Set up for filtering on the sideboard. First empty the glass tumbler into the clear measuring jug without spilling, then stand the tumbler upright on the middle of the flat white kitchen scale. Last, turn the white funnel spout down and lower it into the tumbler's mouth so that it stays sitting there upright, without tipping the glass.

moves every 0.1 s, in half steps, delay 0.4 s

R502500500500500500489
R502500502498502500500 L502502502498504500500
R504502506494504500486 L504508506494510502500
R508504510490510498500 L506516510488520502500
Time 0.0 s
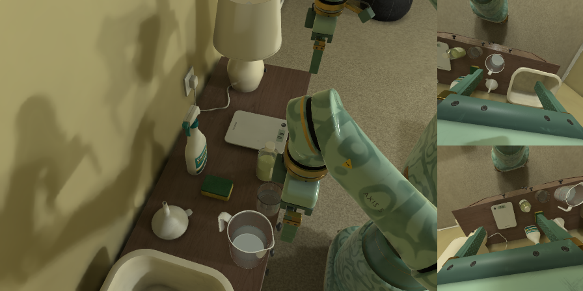C552 R564636435500600500469500405110e621590478 L533633327500600500468500405110e581601276

R511508516486514499489 L509524514484528503497
R513512521482518499500 L509534520478536505500
R517512523478522497490 L511540524474544507500
R517512525476524497500 L511542526472548505500
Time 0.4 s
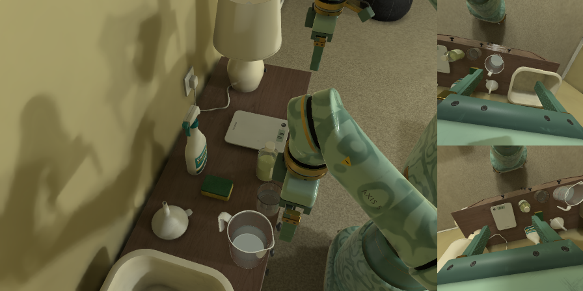C552 R564636436500600497467497406089e622591480 L534635328499600497463496407110e580601277

R517512525474524499489 L511542526472548505500
R517514525474522497500 L509542526472550507500
R515512525474524497489 L509542526470550507497
R515512525476524497500 L509542526470548505500
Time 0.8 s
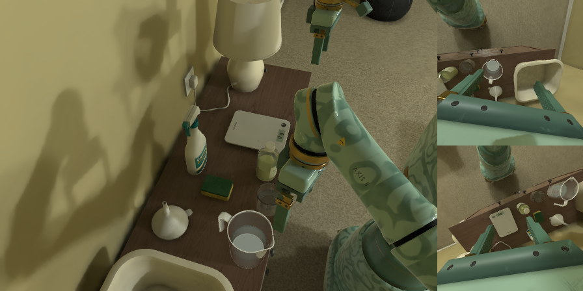C552 R567639440500598482453484413068e626597489 L536643332492598480438479425107e577602280

R517512525476522497490 L509542528472548505500
R515512525476522497500 L509542530472548505500
R515512525474524497500 L509542530472550507500
R515510525474524499500 L507542530472548507500
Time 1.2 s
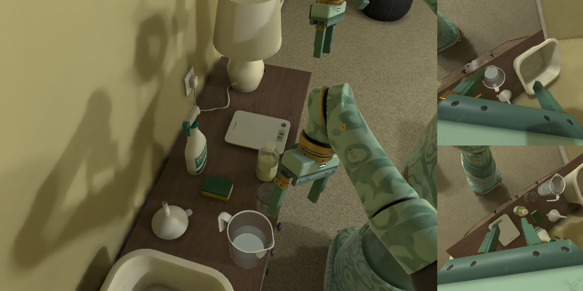C552 R570642446496593463438469428046e633606499 L538652338476591465417462460104e572605286

R515512527476524499500 L507542530472548505497
R513514527476524497500 L509542534472548505500e480522541
R513516527474524497500 L511546536472550507500e482520543
R513516527474524497500e553530518 L510546538472550509500e482522547
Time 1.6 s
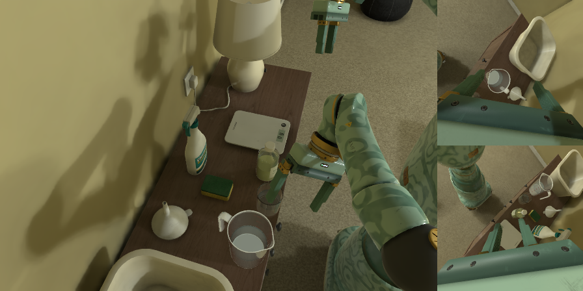C552 R574644452490584447426458447036e642614507 L539662344458580459411454502104e566609294

R513518527476524497500e530510509 L510546542472548511500e482526551
R515518527476522499500e553524512 L512546542474548511500e486536551
R515520529474524499500 L514552541472550509500e486538549
R513518529474524497500 L514552545472550509500e490538552
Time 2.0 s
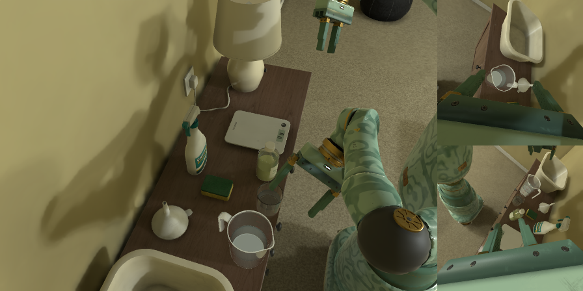C552 R576648458480573435417452471036e654623513 L541672352438569462422455544101e562614303

R513518529476524497500 L514552547474550511500
R513518529476524499500 L514550545474548511500
R513518529476524497500 L516552543472548511500
R511518532476524497500 L516552545472550511500e500574508
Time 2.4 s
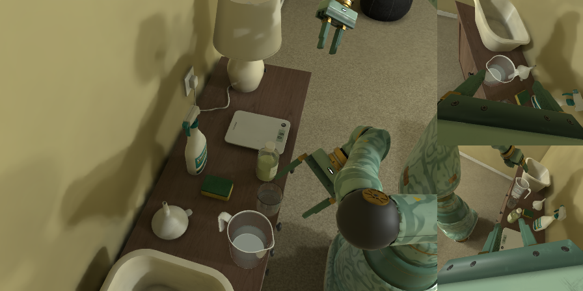C552 R579652465469560427413450496036e666629515 L544683361421556475449463578101e558620314

R511520532474524497500 L516552545472550509500e502558510
R511518528476522499500 L516548541476546509500
R511514526482518499500 L516542537480540509500e503522518
R509510522486514499500 L511532528484530507500e502522506
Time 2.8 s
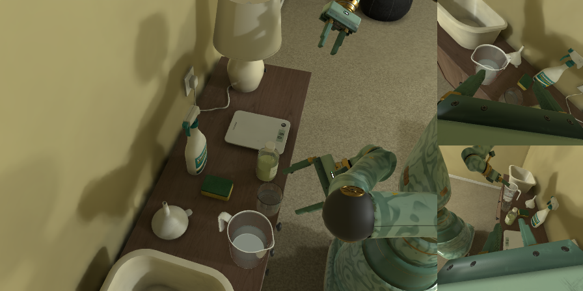C552 R582656471456547423414454521036e677632516 L547694372411546497485478597101e557632323

R505508514490510498500 L507522518488520504500e500512502
R502504506494506500500 L502512510494512502500e500504500
L502504502498506500500
R502500500
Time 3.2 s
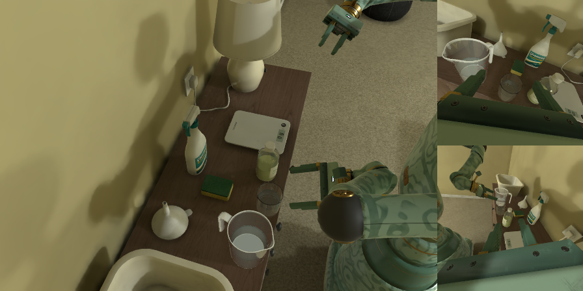C552 R584660478445535424418460541036e686634515 L550705381411541518518496598101e557642326

hold
L500500500
R500504500 L500506500e501524484
R500518500e498520500 L500520500e504568456
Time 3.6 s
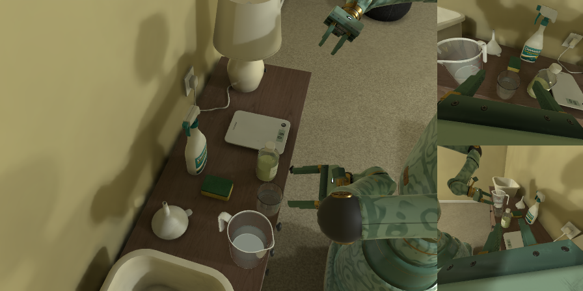C552 R584661479442532425420462546036e688634514 L551707383412540524526500596101e558644327

R498536498500500498500e498536502 L500536498e509606440
R498548498e498544502 L500550496500500498500e515622439
R500552500e498544502 L500554498500500500500e522624447
R502550500e498542502 L500552498e524618455
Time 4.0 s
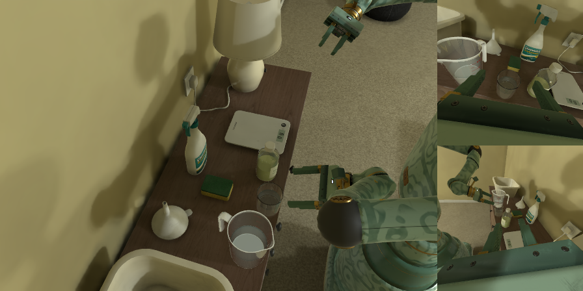C552 R585662479442532425420461545036e688634514 L551708383412541524526500596101e558646325

R502544500e498538502 L500544498500500502500e524606463
R500538500e500534502 L502538498e527596469
R502532498e500528500 L502532498e531594469
R504522498e502520500 L502524498e535596471
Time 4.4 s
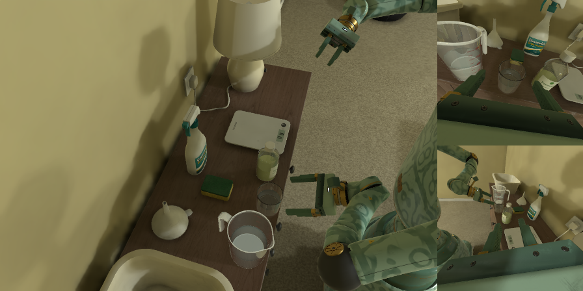C552 R584673479442533425419462546036e687643515 L551719383412542524526500597101e561671313

R502508498500500502500 L502508498500500502500e535570477
Le524530489
R502496500
hold
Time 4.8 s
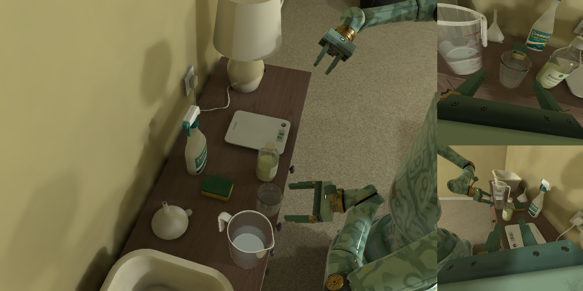C552 R584681479442533425419462546036e687651515 L551727383412542524526500597101e567693306

hold
L494500506
L490500510
L483504515
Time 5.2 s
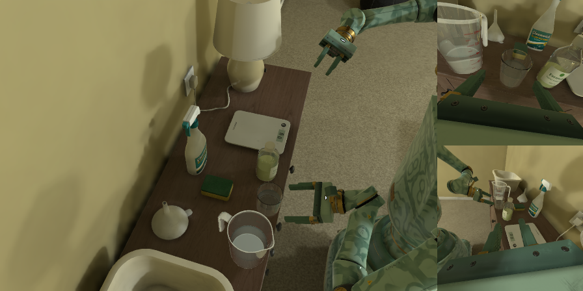C552 R585681479442532425420461545036e688651515 L551727383412541524526500597101e572702302

L475508517
L463512518
L459516516500502500495
L459516514
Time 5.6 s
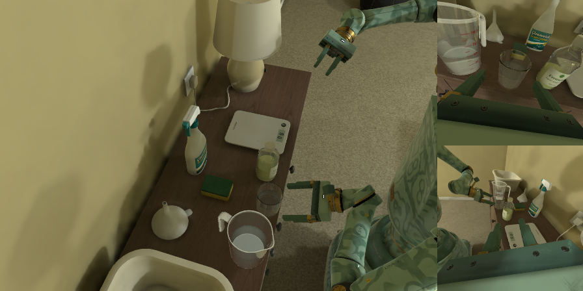C552 R585682479442532425420462546036e688651515 L550728384412541524526500597101e571702304

L462516510
L472512507
L480508505
L488506502
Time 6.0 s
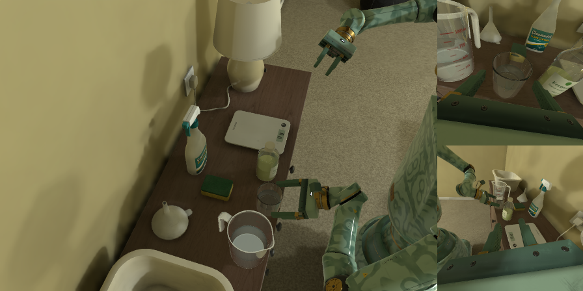C552 R584682479442532425420462546036e688651515 L542731388412541524526500597100e568699306

L492504502
hold
hold
L500498498500500500460
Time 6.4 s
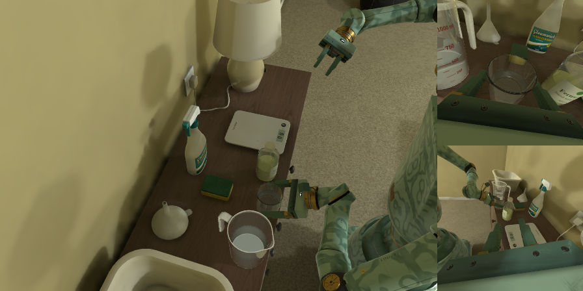C552 R585682479442532425420462546036e688651515 L535734390412541524526500596096e566696308

L500498498500500500460
R500498500 L500500500500500500460
L502500500500500500490
L502500500500500500490
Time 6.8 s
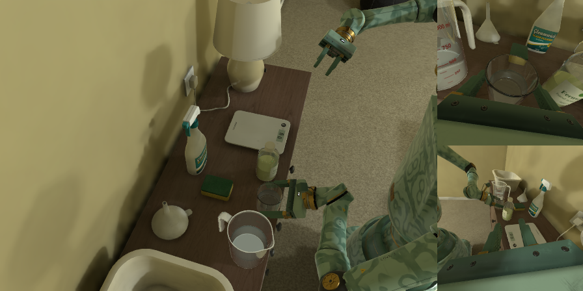C552 R585682479442532425420462546036e688651515 L535734390412541524527500596096e566696308

L502500500498500500490
hold
hold
hold
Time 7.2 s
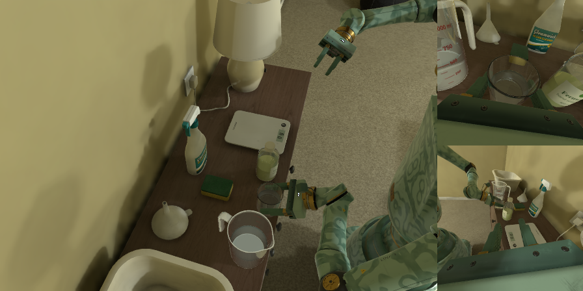C552 R584681479442532425420462546036e687652515 L534734390412541524526500596076e566696308

hold
L502494500
L502484500
L500466500500500500500
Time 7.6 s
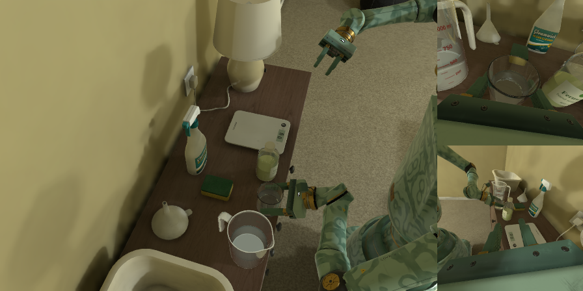C552 R584681479442532425420462546036e687652515 L534734390412540524526500596076e566696308

L500448500e490484498
L500430500e486478499
L498418500
L496410498
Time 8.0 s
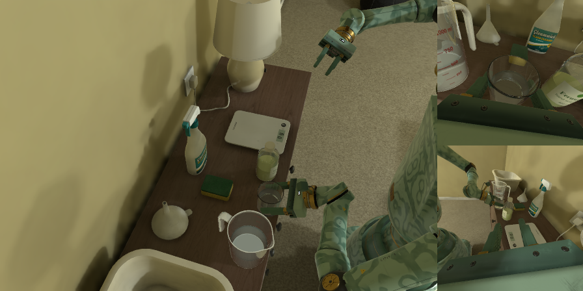C552 R584682479442532425420462546036e687652515 L535733390412541524527501596076e565696308

L496408496502502502500
L492414492504502500500
L485422485508502500500
L477434471514500497500e494454456
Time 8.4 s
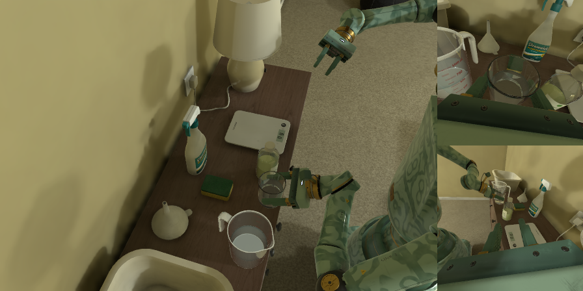C552 R584681479442532425420462546036e688652515 L534717390412542524527501596076e563692307

L472450461520498495500e502452442
L466464451524498495500
L464474445526496493500
L466480447526496493500
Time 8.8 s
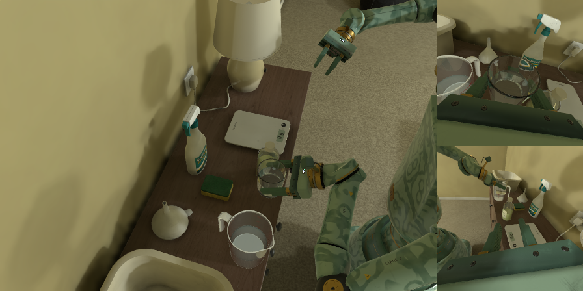C552 R584681479442532425420462546036e688652515 L532700388413541528529496596076e561685304

L472484457522496495500
L481488467516496497500
L487492479510498498500
L494494488506498500500
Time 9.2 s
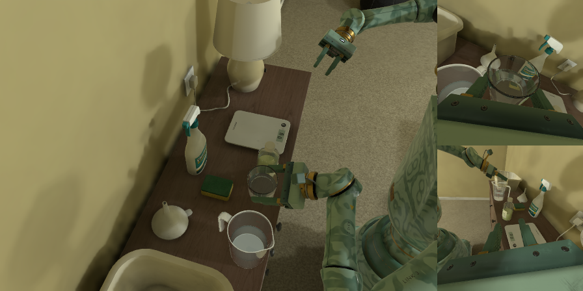C552 R584681479442532425420462546036e687652515 L524693377415541533525477594076e563676288

hold
L502496500500500500500
hold
L502498500
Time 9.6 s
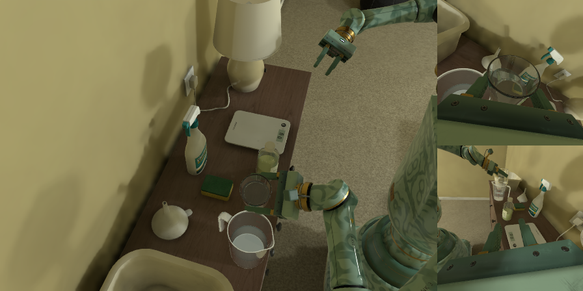C552 R584681479442532425420462546036e688652515 L520691371415540536523466591076e568673279

hold
L502500500504500500500
L502500502510498498500
L502502504516496495500
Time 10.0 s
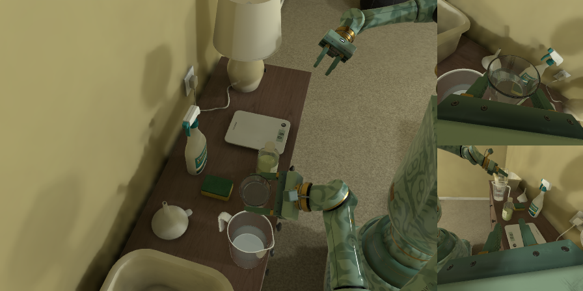C552 R584681479442532425420462546036e687652515 L520691371415540536523466591076e569672278

L502504508520496493500
L502504508524496493500
L502504508528496493500
L500504504530494491500
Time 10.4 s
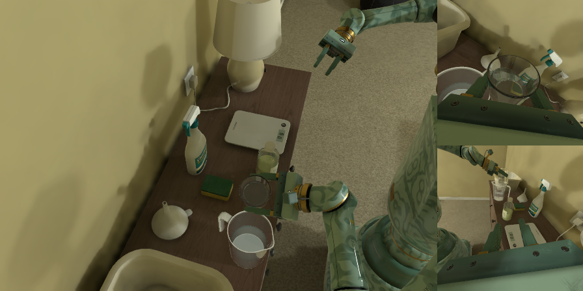C552 R584681479442532425420462546036e687652515 L520692371416539537521461590076e569673278

L500502502528494491500
L500502502526494493500
L500500502526494493500
L500498500526496493500
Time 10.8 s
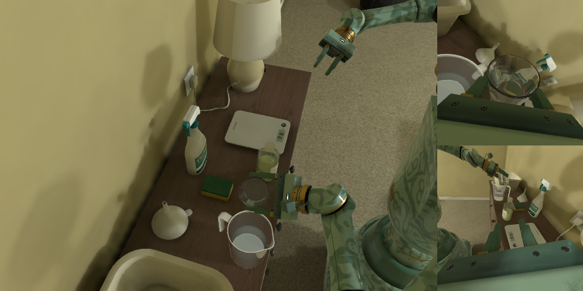C552 R584682479442532425420462546036e687652515 L520693373417537541516446583076e570675278

L500498498524496493500
L500496498524494493500
L500496500524494493500
L500496498522496493500
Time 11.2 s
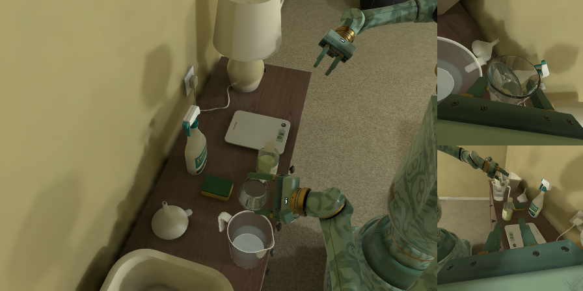C552 R584682479442532425420462546036e687652515 L519694374417534545507428569076e572678277

L500496496522496493500
L500496496522494493500
L498496496522494493500
L498494496522496493500
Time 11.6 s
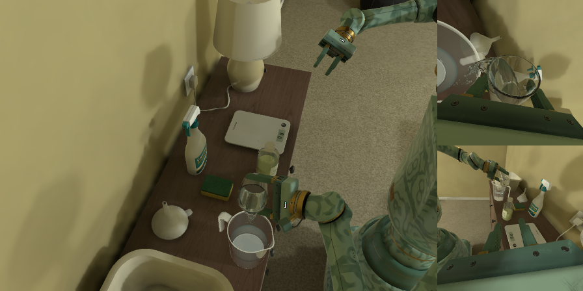C552 R584682479442532425420462546036e687652515 L519694374417531547500416555076e574680275

L498496494522496493500
L498496492522494495500e506498492
L500496494522494493500e506500492
L500496494522496493500
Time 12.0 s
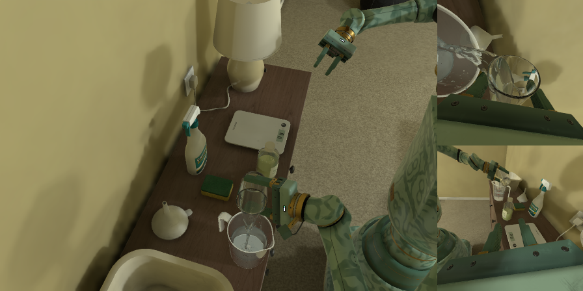C552 R584682479442532425420462546036e687652515 L518693373417528549493409540076e576681274

L498496492522496493500
L498496490522496493500
L498496490522496493500
L498496490522494493500
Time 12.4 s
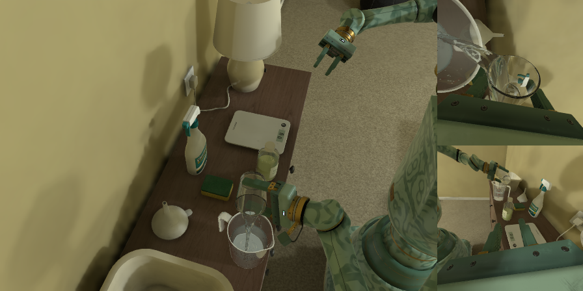C552 R584682479442532425420462546036e687652515 L518693372417524550486404524076e577681273

L498494490522494493500
L498492492522496495500
L500494492522496493500
L498492490522494493500
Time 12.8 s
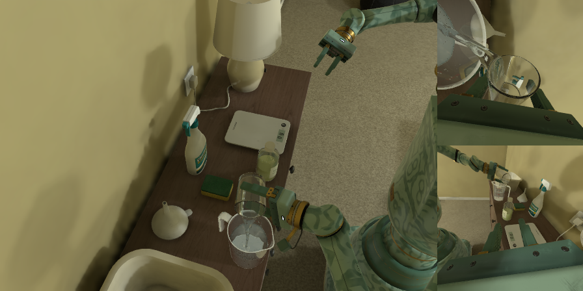C552 R584681479442532425420462546036e688652515 L517692370416521551480402507076e580682271

L498492490522494493500
L498490490524494493500
L500492490522496493500
L500494490520496495500
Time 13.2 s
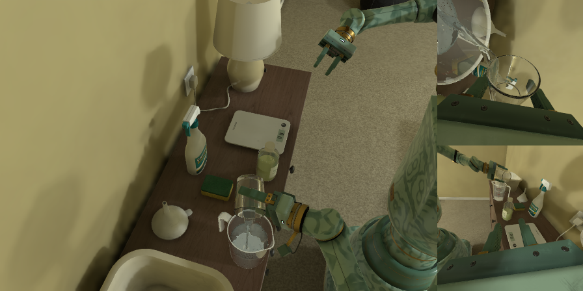C552 R584681479442532425420462546036e688652515 L516691368416517551474404490076e582683269

L500494492518496495500
L500496496512498496500
L500494498508498498500
hold
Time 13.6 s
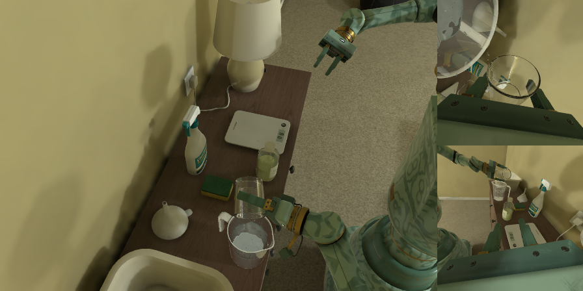C552 R584681479442532425420462546036e687652515 L515690365414514550470409473076e584685268

hold
hold
hold
hold
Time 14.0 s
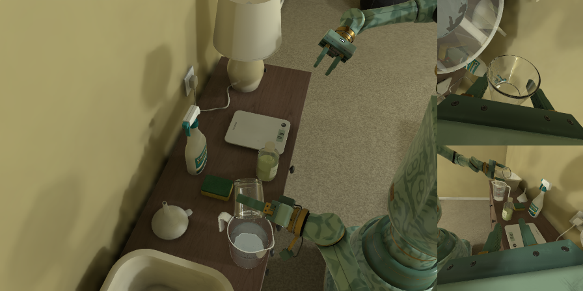C552 R584681479442532425420462546036e687652515 L515689364414512549468412465076e585685268

hold
hold
hold
hold
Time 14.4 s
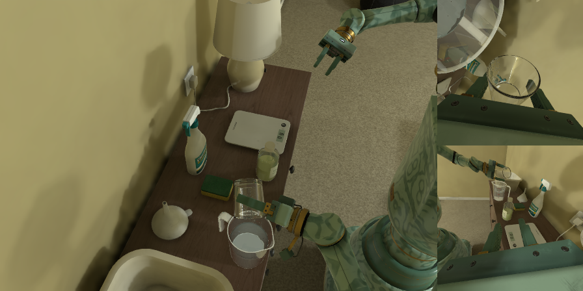C552 R584681479442532425420462546036e687652515 L515689364414512549468412465076e585686268

hold
hold
hold
hold
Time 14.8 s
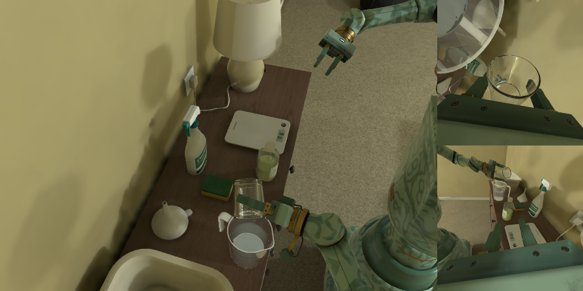C552 R584681479442532425420462546036e687652515 L515689364414512549468412465076e585686268

hold
hold
hold
hold
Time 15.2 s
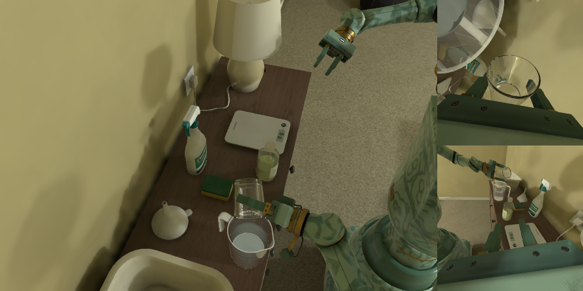C552 R584681479442532425420462546036e687652515 L515689364414512549468412465076e585686268

hold
L504498502494502502500
L504498506486504507500
L504500510476506509500
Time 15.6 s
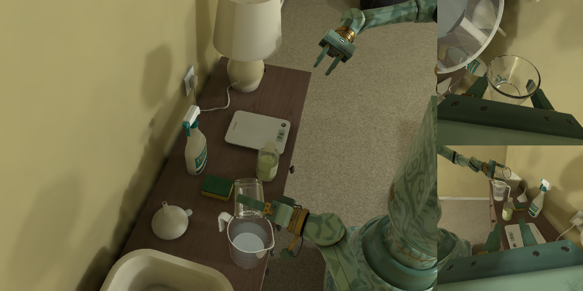C552 R584681479442532425420462546036e687652515 L515689364414512549468412465076e585686268

L505500514466506511500
L507500520459508514500
L509498524453512516500e473482515
L511496526449512516500e469480517
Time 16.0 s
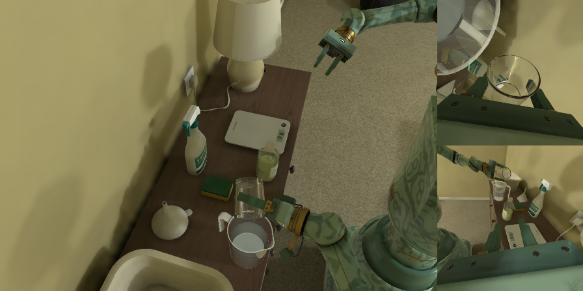C552 R584681479442532425420462546036e687652515 L516690365414513550470409473076e585685268

L511494528449512516500e469486523
L510490540451514518500e463492536
L506488554453514518500
L503486572455516520500
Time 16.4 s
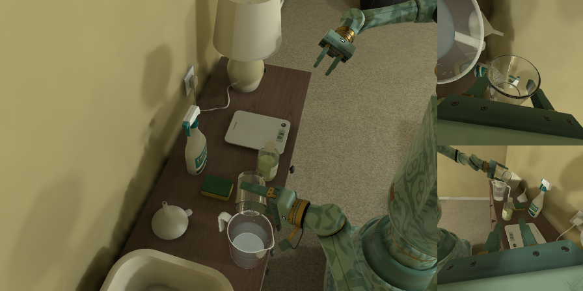C552 R584682479442532425420462546036e687652515 L517690370416520550480402507076e580682271

L502482588459518520500
L500482602461520520500
L501482612461522522500
L499482614461524522500e454472604
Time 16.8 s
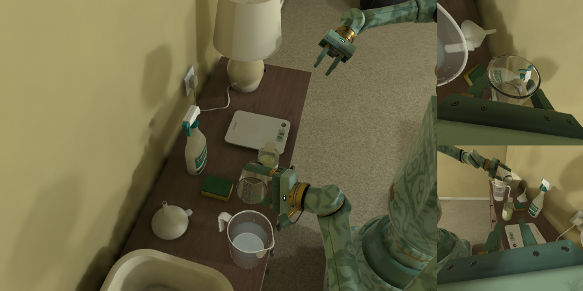C552 R584681479442532425420462546036e688652515 L519688380418528550497411545076e572681279

L501482616463522520500e460462604
L505490614465522519500
L509502610467520519500
L514518607469518517500
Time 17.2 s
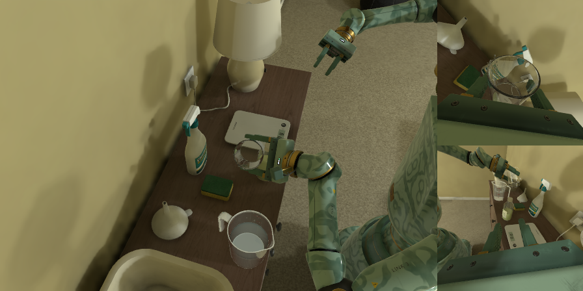C552 R584682479442532425420462546036e687652515 L519685403421531553520431569076e560680299

L520532603471518515500
L524542601475516513500
L526550599477514513500
L528554599477514513500
